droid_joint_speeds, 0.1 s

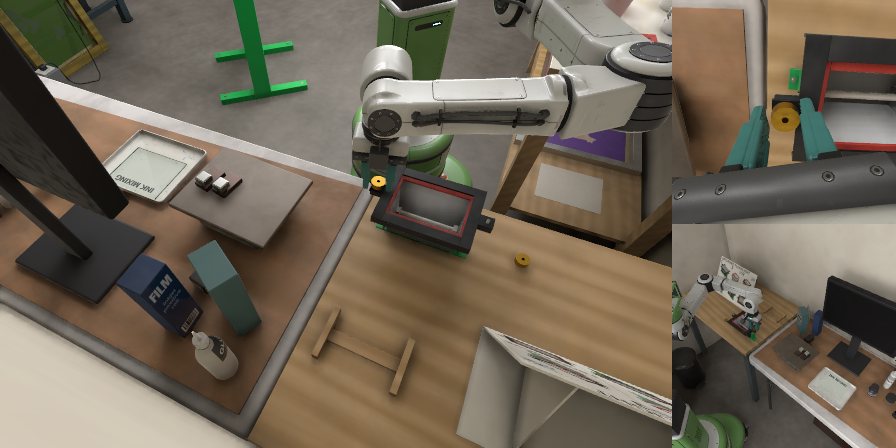R joints 13 97 93 104 -96 -86 -85, 511 -398 131, 0 0 -100, 52 86 0, 34. Torso joints 311. Base. Camera 957 -636 692, -55 18 -81, 35 94 -3

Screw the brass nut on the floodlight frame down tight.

[-0.01, 0.14, 0.12, 0.03, -0.08, 0.18, -2.07, 0.64, 0.000, 0.000, 0.000, 0.00]
